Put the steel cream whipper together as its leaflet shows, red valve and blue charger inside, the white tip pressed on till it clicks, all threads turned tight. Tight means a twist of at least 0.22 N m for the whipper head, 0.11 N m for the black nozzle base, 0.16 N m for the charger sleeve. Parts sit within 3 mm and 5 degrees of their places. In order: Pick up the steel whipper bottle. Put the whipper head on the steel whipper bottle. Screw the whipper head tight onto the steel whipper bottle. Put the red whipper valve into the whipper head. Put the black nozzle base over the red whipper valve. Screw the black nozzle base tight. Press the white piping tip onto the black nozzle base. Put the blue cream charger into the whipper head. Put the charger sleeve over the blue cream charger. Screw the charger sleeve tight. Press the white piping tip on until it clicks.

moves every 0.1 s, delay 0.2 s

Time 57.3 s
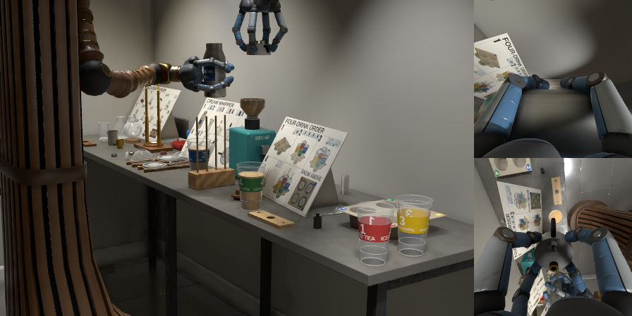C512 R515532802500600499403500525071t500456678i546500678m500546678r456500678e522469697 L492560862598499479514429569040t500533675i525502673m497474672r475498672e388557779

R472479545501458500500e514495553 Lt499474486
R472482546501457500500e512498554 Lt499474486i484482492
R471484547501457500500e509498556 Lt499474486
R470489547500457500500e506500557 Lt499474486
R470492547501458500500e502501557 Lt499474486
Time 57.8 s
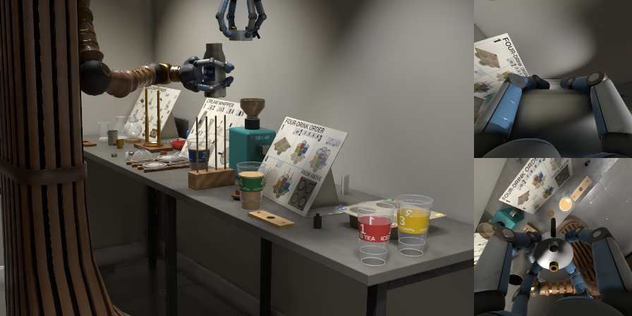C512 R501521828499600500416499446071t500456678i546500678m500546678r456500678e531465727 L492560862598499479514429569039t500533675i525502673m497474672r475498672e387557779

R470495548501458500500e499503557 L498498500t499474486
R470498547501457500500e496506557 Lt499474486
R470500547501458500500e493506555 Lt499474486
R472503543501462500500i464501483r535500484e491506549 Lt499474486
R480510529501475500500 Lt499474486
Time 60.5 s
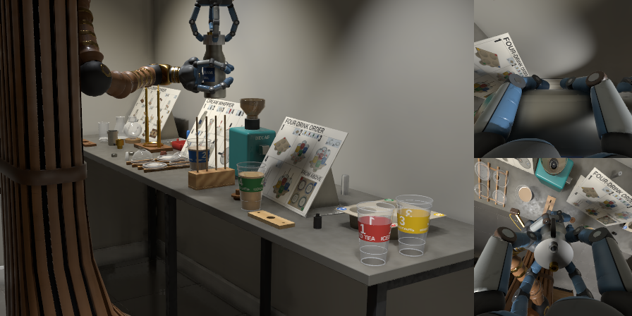C512 R478527864499600501514501401071t500456678i546500678m500547678r455501678e529471775 L492560862598499479514429569040t500533675i525502673m497474673r475498672e387558779

Lt499474486
Lt499474486
Lt499474486
Lt499474486
R498499500 Lt499474486
R498500500 Lt499474486
R498501500 Lt499474486
R498502500t500525489i464501483m501462482r536501484 Lt499474486
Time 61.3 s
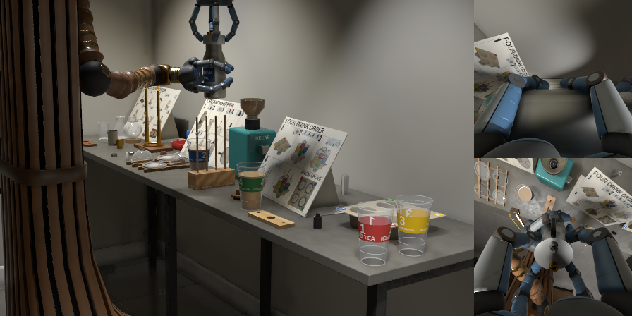C512 R478527864499600500513500401071t500456678i546500678m500547678r455501678e529471775 L491560862598498479514429569040t500533675i525502673m497474672r475498672e387558779

R498502500 Lt499474486
R498502500499500500500 Lt499474486
Lt499474486
Lt499474486
Lt499474486
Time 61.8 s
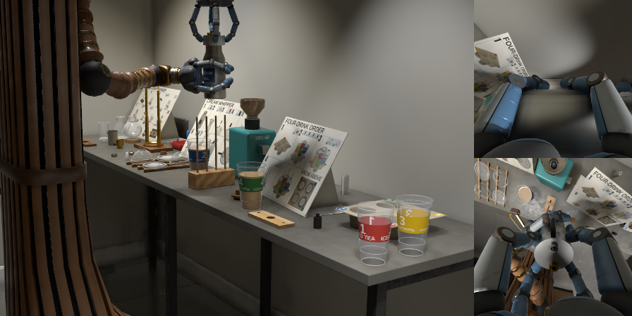C512 R478527864499600500514501401071t500456678i546500678m500547678r455501678e529472775 L491561862598498479514430570040t500533675i525502673m497474673r475498672e387558779

Lt499474486
Lt499474486i484483493
Lt499474486
R498502500 Lt499474486
Lt499474486i483483492
Lt499474486
Lt499474486
Lt499474486
Lt499474486
Lt499474486
Lt499474486
Lt499474486
Lt499474486
R498500499 Lt499474486
Lt499474486
R498500500 Lt499474486
R497500501 Lt499474486
Lt499474486
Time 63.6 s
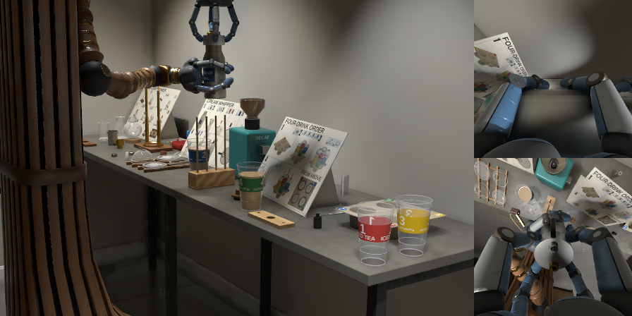C512 R478527864499600500514501401071t500456678i546500678m500547678r455501678e529472775 L491561862598498479514430570040t500533675i525502673m497474673r475498672e387557778

R499499501t500524490i464502483 Lt499474486
R500499501 Lt499474486
Lt499474486
R499498499 Lt499474486
Lt499474486
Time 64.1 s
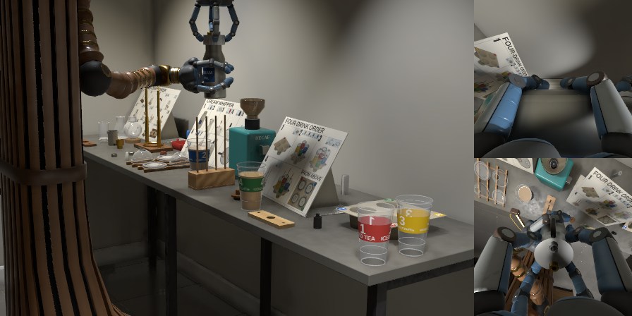C512 R478527865499600500514500401071t500456678i546500678m500547678r455501678e528471775 L491560862598498479514430570040t500533675i525502673m497474672r475498672e387557779

R498500499 Lt499474486
R498502499 Lt499474486
R498502500 Lt499474486
Lt499474486
R498501500 Lt499474486
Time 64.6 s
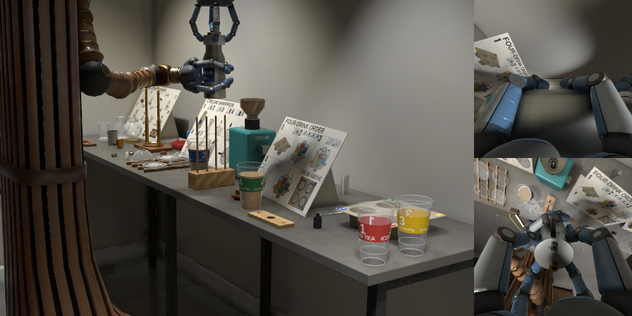C512 R478527864499600500513500401071t500456678i546500678m500547678r455501678e529472775 L491561862598498479514429570040t500533675i525502673m497474672r475498672e387557778

R498500499 Lt499474486
R497499498 Lt499474486
Lt499474486
Lt499475486
R496499500 Lt499475486
R496500500 Lt499475486
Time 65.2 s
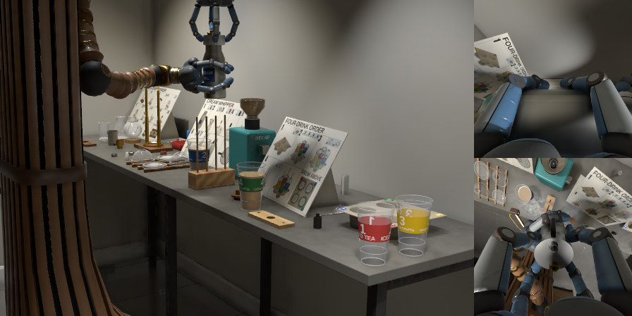C512 R478527864499600500513500401071t500456678i546500678m500547678r455501678e529472775 L491560862598498479513429569040t500533675i525502673m497474672r475497672e387557778

R497501500 Lt499475486
R498501499 Lt499475486i482482491
R498501499 Lt499475486
Lt499475486
R497500500 Lt499475486
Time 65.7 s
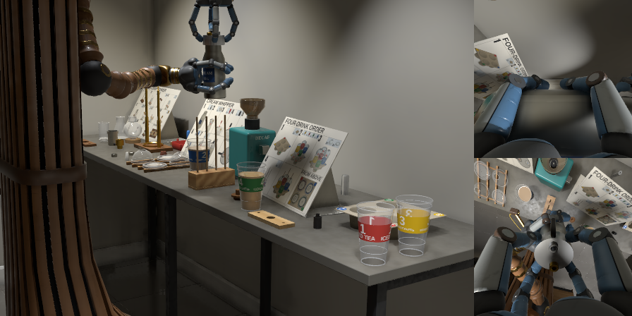C512 R478527864499600500513500401071t500456678i546500678m500547678r456501678e529472775 L491561862598497479513429569039t500532674i525502673m497474673r475497672e387557778

R496499501 Lt499475487
Lt499475487
R497499502 Lt499475486
Lt499475486
R497500501 Lt499475486
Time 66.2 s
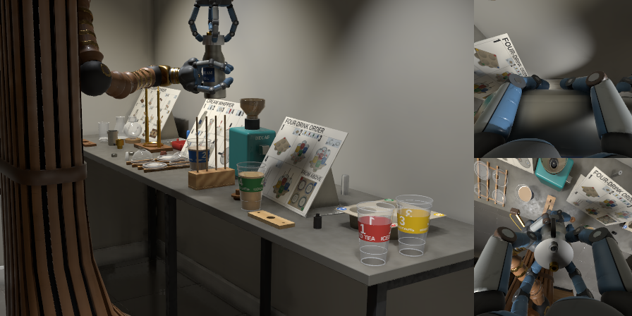C512 R477527865499600500513500401071t500456678i546501678m500547678r456501678e528472775 L491560862598497479513429569039t500533674i525502673m497474673r475498672e387557778

R498501500 Lt499475487
Lt499475486
R498501499 Lt499475486
Lt499475486
R498501500 Lt499475486
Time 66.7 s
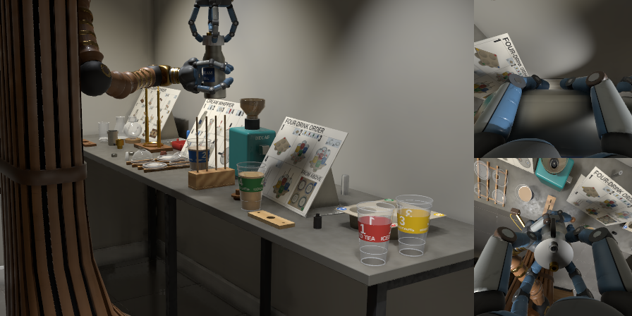C512 R477527865499600500513500401071t500456678i546500678m500547678r455501678e528472776 L491560862598498479513429569039t500532674i525502673m497474673r475497672e387557778

R498501500i464503483m499461482r536500483 Lt499475486
Lt499475486
R498501501498500500500 Lt499475486
R498501501497500501500 Lt499475486
R498501500497500501500 Lt499475486
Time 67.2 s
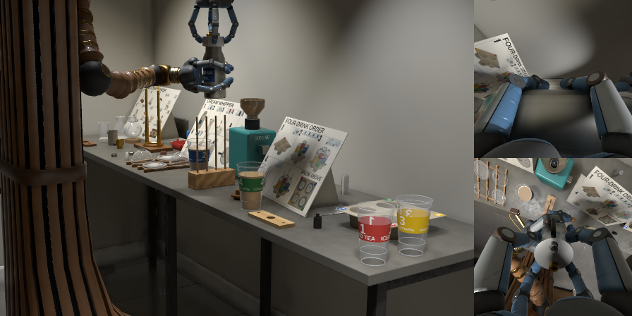C512 R477528865499600500514500401071t500456678i546501678m500547678r455501678e528473776 L491560862598498479513429569039t500532674i525502673m497474672r475497672e387557778

R498501500497500501500 Lt499475486
R498502500497500501500 Lt499475486
R498502500497501501500 Lt499475486
Lt499475486
R498500500498500501500 Lt499475486
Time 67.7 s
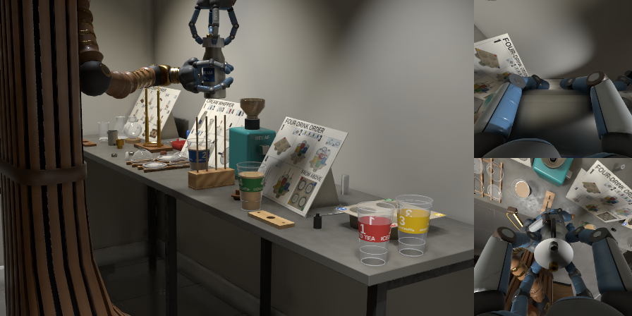C512 R477530865497600494513495401071t500456678i546501678m499547678r455500678e528473778 L491560862598498479513429569039t500532674i525502673m497474673r475497672e387557778

R498501499498500501500 Lt499475486
R498501500498500500500 Lt499475486
R498501500497500500500 Lt499475486
Ri464501483m501461482r536501483 Lt499475486
R498501499498500500500 Lt499475486
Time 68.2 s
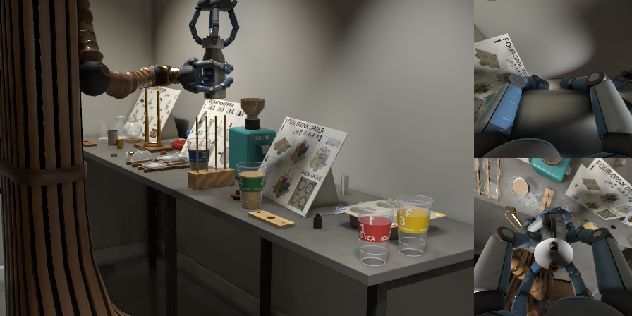C512 R477530865496600491513492401071t500456678i546501678m499547678r455500678e527473780 L491561862598498479513429569039t500532674i525502673m497474673r475497672e387557778

R498502499 Lt499475486
Lt499475487
R498502499 Lt499475487
Lt499475486
R498502499499501500500 Lt499475486
R498502500 Lt499475487
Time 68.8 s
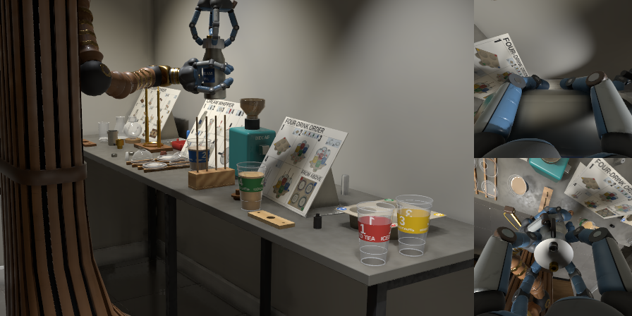C512 R477531865497599489513490401071t500456678i546501678m500547678r455501678e527473781 L491561862598498479513429569039t500532674i525502673m497474673r475497672e387557778

R498501500499500499500 Lt499475487
R498501499 Lt499475487
R498499500500500501500 L498500500500500500500t499475486
Lt499475486
Lt499475486
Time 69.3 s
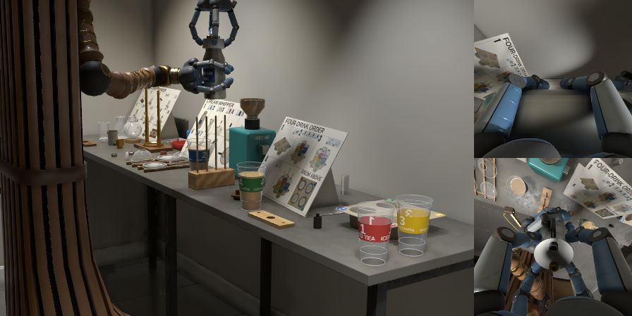C512 R477531866498599489512490401071t500456678i546500678m500547678r455501678e526473782 L491561862598497479513429570039t500533674i525502673m497474673r475497672e387557778

Lt499475487
Lt499475487
R499499500500511500500 Lt499475487
R499499499500531499500e502500494 Lt499475486
R500499499500544500500 Lt499475486
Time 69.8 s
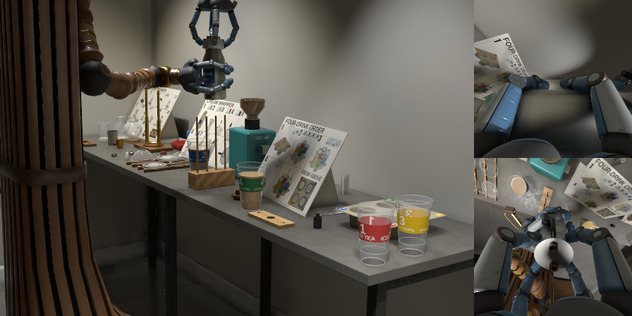C512 R477531866496599489510490401071t500456678i546501678m500547678r455501678e527473781 L491561862598497479513429570039t500533675i525502673m497474673r475498672e387557778

R500499499500548500500e504501489 Lt499475487
R500499498500548500500e504499487 Lt499475487
R500499498500548500500 Lt499475487
R499499498500548500500e504499486 Lt499475486
R499499499500548500500e503496488 Lt499475486
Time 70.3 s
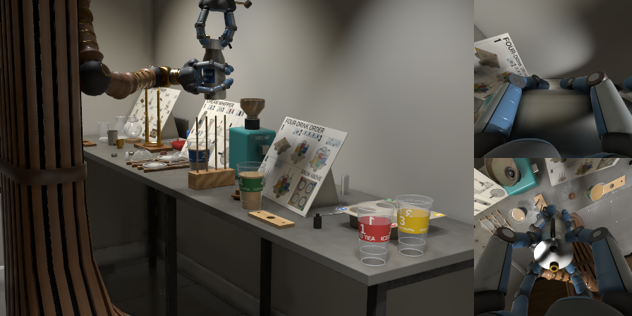C512 R478531865490599496433490426071t500456678i546500678m501547678r456501678e528473776 L491561862598497479513429570039t500533675i525502673m497474673r475498672e387557778

R499500499500547500500e503496488 Lt499475487
R498500498500546501500t500524491i464505483m498461482 Lt499475487
R498499498500544501500e502495490 Lt499475487
R498500498500544500500i463507483m495461482r535496484 Lt499475486
R497499499500545500500e501492494 Lt499475486
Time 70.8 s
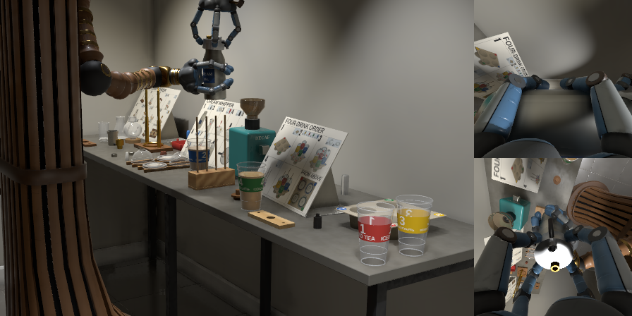C512 R478531865491599506401490513071t500456678i546499678m502546678r455503678e530471768 L491561862598497479513429569040t500533675i525502673m497474673r475498672e387557779

R497499499500545501500m494461481r536495483 Lt499475486
R497500499500545501500 Lt499475487
R497499500500544500500e499491502 Lt499475487
R496500500500545500500 Lt499475487
R496500500500545500500i465506483r537496483 Lt499475486
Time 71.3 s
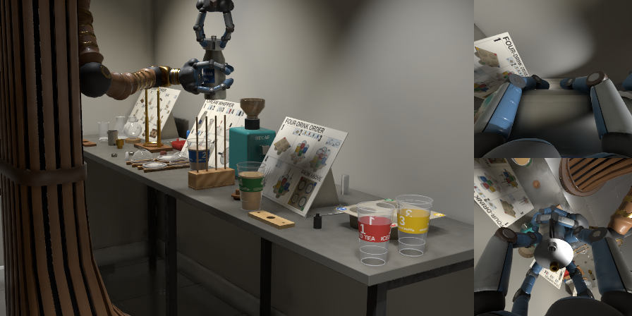C512 R478531864498599511437490577071t500456679i545500678m501547678r455502678e530467766 L491561862598498478514429569039t500533675i525502673m497474673r475498672e387558779

R497500500500544500500e498492507 Lt499475486
R497499500500544500500 Lt499475486
R497499501501545500500e497491509 Lt499475487
R496500501501544500500 Lt499475487
R497499501500544500500 Lt499475486
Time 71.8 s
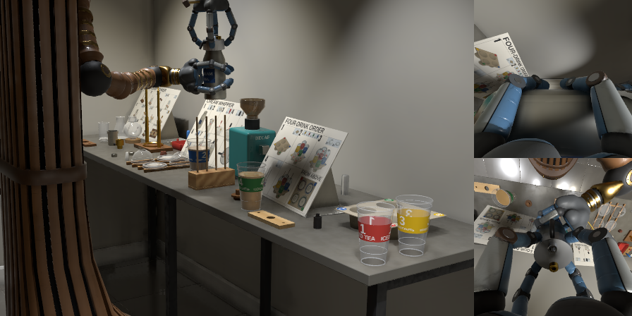C512 R477531864506599509516490598071t500456679i545500677m500547678r454501679e529462770 L492561862598498479513429569039t500533674i525502673m497474673r475498672e387557779

R497499501500545500500e496494512 Lt499475486
R498500502500546499500 Lt499475486
R498500502500547499500e495493513 Lt499475487
R498499502500548500500 Lt499475487
R498499501500549500500e496497510 Lt499475487
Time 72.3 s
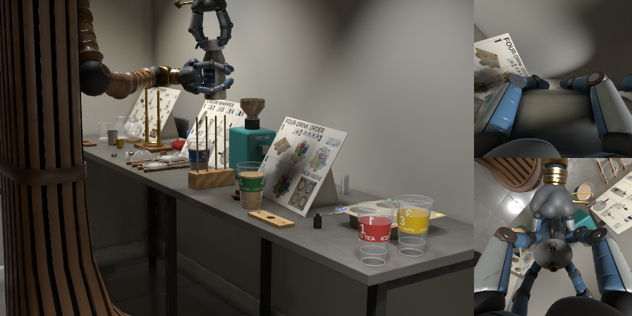C512 R477531865511599500589490544071t500456679i545500677m499546678r454501679e526457779 L492561862598498479513429569039t500533674i525502673m497474673r475498672e387557778

R498500501500550500500 L498498500t499475486
R499500501500551499500e497497507 Lt499475486
R499500501500548499500t500524490i467506485r538497482 Lt499475486i482482491
R499499500500531500500 Lt499475487
R499500500500512500500 Lt499475487
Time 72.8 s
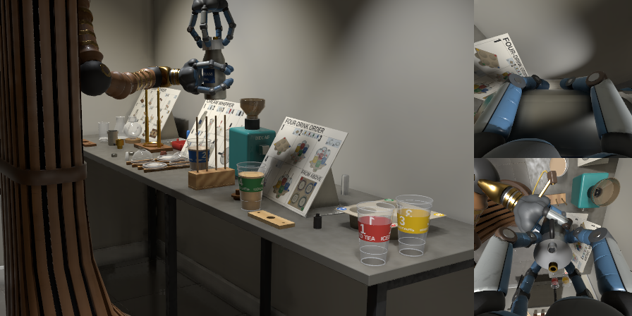C512 R477531865508599492592490461071t500456679i544501677m499546678r454501679e525456782 L492561862598497479513429569039t500532674i525502673m497474673r475498672e387557778

Re499497501 Lt499475487
Lt499475486
Lt499475486
R498499500500500500500 Lt499475487
Lt499475487
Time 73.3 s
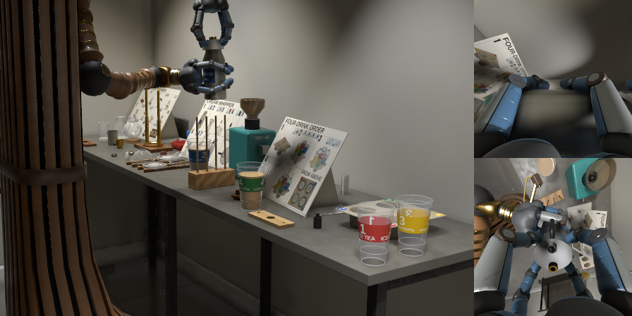C512 R477531865506599491582490444071t500456679i544501677m498546678r454501679e524455782 L491561862598497479512429570039t500532674i525502673m497474673r475498672e387557778

Ri467505485m500462482r538498481 Lt499475487
Lt499475486
R498499500 Lt499475486
Lt499475487
Lt499475487
Lt499475487
Lt499475486
Rt500513496i483503494m500479493r521499493 Lt499475486
R498500499t500501500i499500500m500499500r501500500 Lt499475487
R498501499500499500500t500499500i501500500m500501500r499500500 Lt499475487
Rt500498500i501500500m500501500r499500500 Lt499475487
R498495499t500498500i502500500m500501500r499500500 Lt499475486
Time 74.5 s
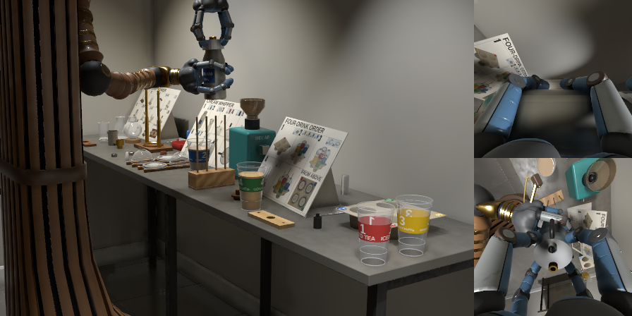C512 R477531865506599491582490444072t500455679i545501677m499547679r453501679e524455782 L491561862598497479512429570039t500532674i525502673m497474673r475498672e387557778

R498485499t500498500i502500500m500501500r498500500 Lt499475486
R498481500499489500500t500490499i509500500m501508499r492500499 Lt499475487
R499485500499471502500i509500501m501507500 Lt499475487
R498491500498458504500t500493500i507500501m501505500r495499500e502506498 Lt499475487
R499496500498454505500i502500501r498499500e502509499 Lt499475486
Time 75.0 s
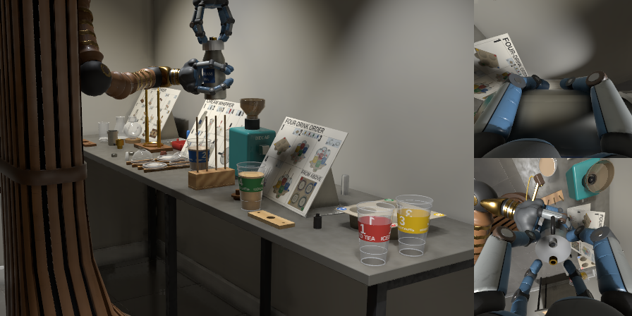C512 R477527865506599491586490451080t500451679i549501678m499551679r449501679e524453782 L491561862598497479512429570039t500533674i525502673m497474673r475498672e387557778

R499498500499454505500e503511497 Lt499475486
R499499499499454504500 Lt499475487
R498499499499453503500 Lt499475487
R498500500500453503500e502511498 Lt499475487
R498500500500454504500 Lt499475486
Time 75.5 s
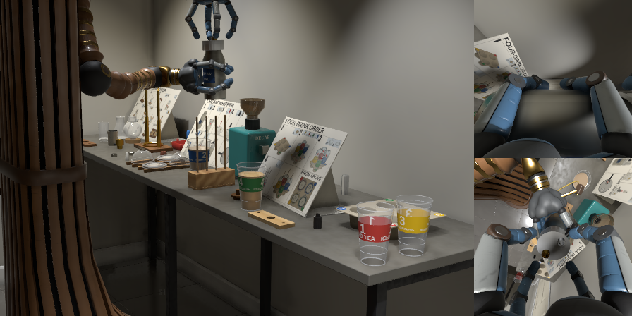C512 R477524865504600493595498532092t500444679i556501679m500555679r444500679e526458780 L491561862598497479513429570039t500533674i525502673m497474673r475498672e387557778

R498499500499454503500 Lt499475486
R498499500500453502500e501510500 Lt499475487
R498500500500453502500 Lt499475487
R498499499500454502500e502507496 Lt499475487
R498499499500454502500 Lt499475486
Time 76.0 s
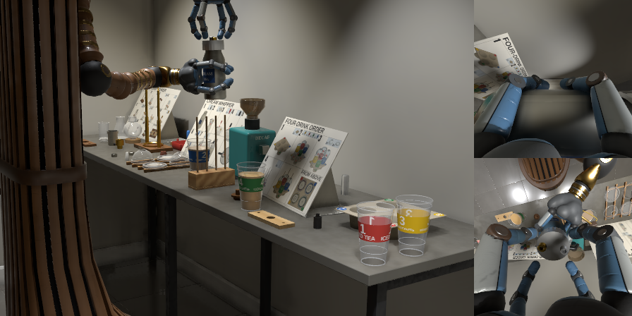C512 R477524865503600496534503594092t500444679i556501679m500555679r444500679e527464779 L491561862598497479513429570039t500533674i525502673m497474673r475498672e387557778

R499499500500454502500 Lt499475486
R499500500501454502500e501510498 Lt499475487
R498499500501453501500 Lt499475487
R498499500501453500500e501506498 Lt499475487
R497500500501454500500 Lt499475486
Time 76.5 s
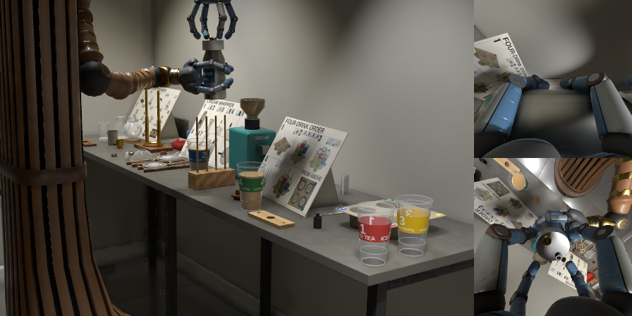C512 R477524865501600499449502586092t500444679i556501679m500555679r444500679e528469777 L491561862598497479513429570039t500533674i525502673m497474673r475498672e387557778

R498499500500454500500e500505500 Lt499475486
R498499500500453500500 Lt499475487
R498499500500453500500e500504500 Lt499475487
R498499500500454500500 Lt499475487
R498499500500454499500 Lt499475486
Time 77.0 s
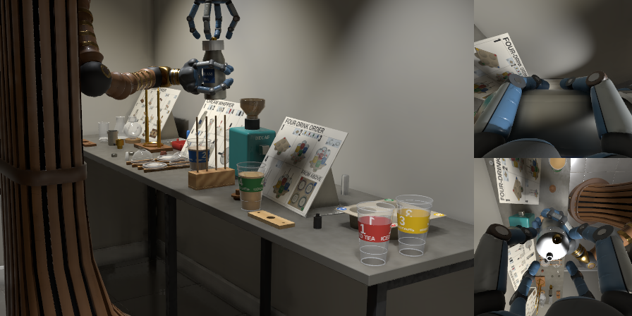C512 R477524865500600500401500513092t500444679i556501679m500555679r444500679e528472777 L491561862598497479513429570039t500533674i525502673m497474673r475498672e387558778

R498501500500453499500e500505501 Lt499475486
R498505500500453500500 Lt499475487
R498508500500458500500e500504500 Lt499475487
R498512500500475500500e501495497 Lt499475487
R498513500t500504500i497499500m500497500r503500500e501488496 Lt499475486
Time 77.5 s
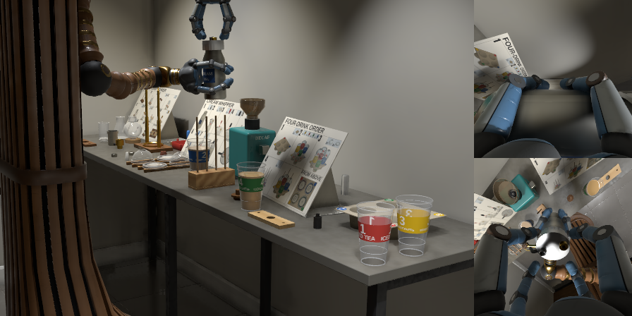C512 R477525865500600500428500431092t500444679i556501679m500555679r444500679e528475777 L491561862598497479513429570039t500533674i525502673m497474673r475498672e387557778

R498510499t500505500i495499500m500495500r505500500 Lt499475486
R498506499t500505500 Lt499475487
Rt500505500i495500500m500495500r505500500 Lt499475487
Rt500505500i495500500m500495500r505500500 Lt499475487
Rt500505500r505500500 Lt499475487
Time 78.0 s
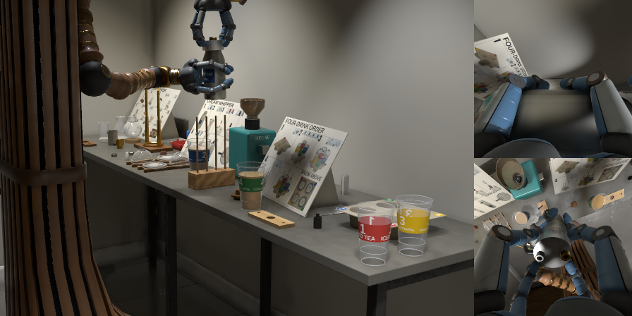C512 R477531865500600500445500417084t500448679i552500679m500552679r448500679e528473776 L491561862598497479513429570039t500533674i525502673m497474673r475498672e387558778

R498500500500504499500t500502500i495500500m500496500r505500500 Lt499475487
R498500500500521499500t500500499i501500500m500496500r505500500 Lt499475487
R498499500500538500500t500504499i495500499m500495499r505500499e500498500 Lt499475487
R498499500500545500500t500515495i481501493m500481493r519500493 Lt499475487
R498500500500546500500t500525491i466501486m499469487r531499486e500497500 Lt499475487
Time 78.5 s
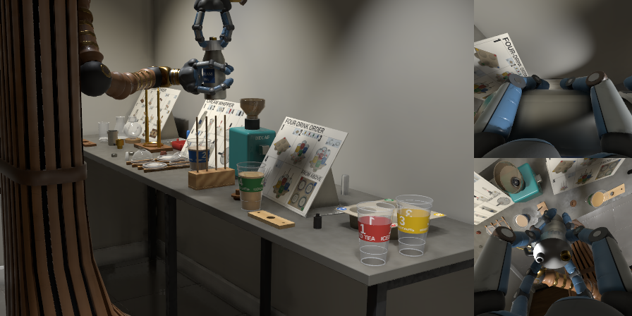C512 R477531865501600500434500425075t500452679i548499679m500547679r453500679e528473776 L491561862598497479513429570039t500533675i525502673m497474673r475498672e387558778

R498500500500546500500t500528488i462500482m499464482r537499482 Lt499475487e501503501
R498499500500547500500i464500483e500497500 Lt499475487
R498499500500547500500t500526489m500464483 Lt499475487
R498498500500546501500e500495499 Lt499475487
R497499500500546501500 Lt499475487
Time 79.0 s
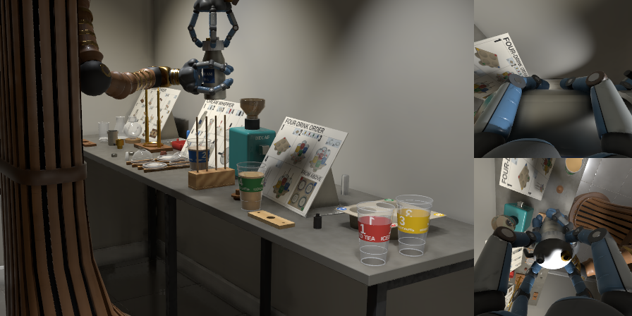C512 R477532865501600500400501503071t500455678i545500678m500545678r455501678e528471776 L491561862598497479513429570039t500533675i525502673m497474673r475498672e387557778

R498498500499546501500e500496500 Lt499475487
R497498500499546502500 Lt499475487
R497499500500547502500e500497499 Lt499475486
R497499500500547501500r535498484 Lt499475487
R497498499500546502500 Lt499475487
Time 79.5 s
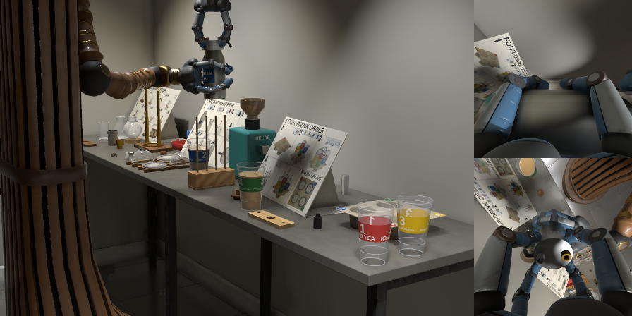C512 R477532865502600501446500584071t500455678i545500678m500545678r456501678e528467775 L491561862598498479513430570039t500533675i525502673m497474673r475498672e387557778

R497499500500546502500e500500500 Lt499475487
R497499500500546502500 Lt499475487
R497499500500546503500e500498499 Lt499475487
R497499500501546503500 Lt499475486
R497498500501546502500e500496498 Lt499475487
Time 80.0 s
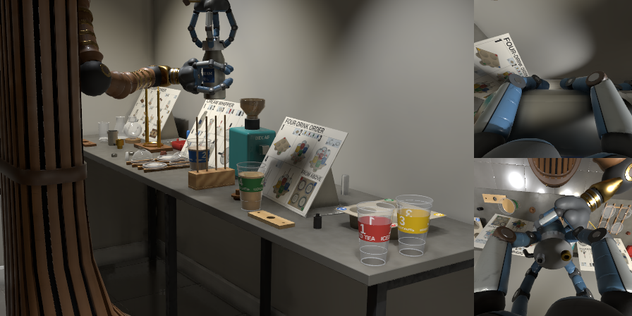C512 R477532865503600500531499595070t500455678i546500678m500545678r456501677e528465776 L491561862598498479513429569039t500533675i525502673m497474673r475498672e387557778

R497498500501546502500 Lt499475487
R497498501501547503500e501498496 Lt499475487
R497499501501547503500 Lt499475486
R497499500501546502500i463499482m498465484r534497485 Lt499475486
R497498500502546502500e501497495 Lt499475487
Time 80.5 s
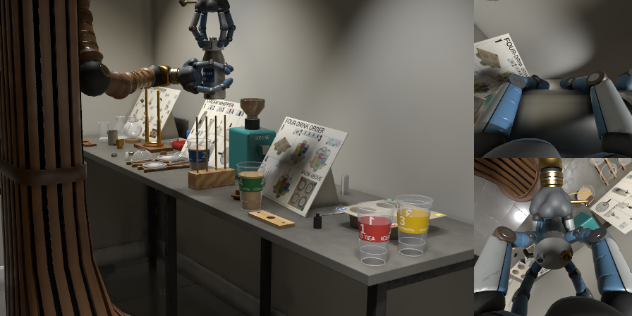C512 R477532865502600499590498544070t500455678i546500678m500544677r456500677e528462776 L491561862598498479513429569039t500533675i525502673m497474672r475498672e387558778

R497498501502546502500 Lt499475487
R497498501502545502500e500496497 Lt499475487
R497499501501532502500 Lt499475486
R497499501501514502500 Lt499475486
Lt499475487
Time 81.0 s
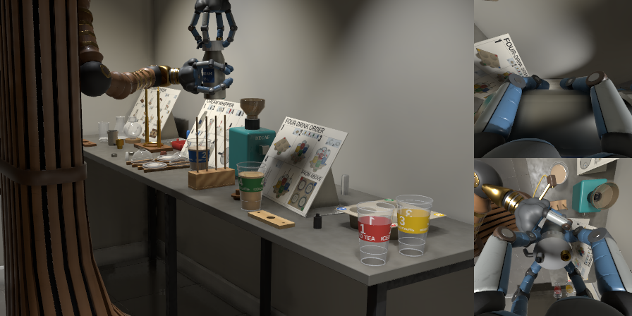C512 R477532865502600499591498459070t500454678i545500678m500544677r456500677e527458775 L491561862598498479513429569039t500533675i525502673m497474672r475498672e387558778

R497498500 Lt499475487
Rt500524490i467499485m499470487r532498487 Lt499475487
Rt500511496i484500494m500486495r515499495 Lt499475486
Rt500499500i500500501m500500501r501500500 Lt499475486
Ri501500500m500501500r499500500 Lt499475487
